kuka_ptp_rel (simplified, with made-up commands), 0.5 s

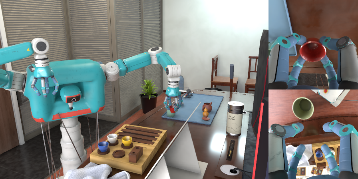R joints 106 56 -55 122 122 -101 20, 310 -137 280, -1 0 -100, 24 97 0, 51, tips 0 -32 123, 32 0 123, 0 32 123, -32 0 123. L joints 50 105 -53 107 -77 78 7, 373 524 104, -1 1 -100, 98 -18 -1, 39, tips 0 25 123, 26 0 123, 0 -28 123, -26 0 123. Torso joints 328. Base. Camera 1416 -214 564, -87 41 -26, 44 90 -3

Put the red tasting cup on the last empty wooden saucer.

R: GRIP(51.1)
L: PTP_REL {A1 9.96, A2 -18.55, A3 2.40, A4 0.79, A5 -7.33, A6 11.66, A7 17.56}
L: GRIP(24.1)
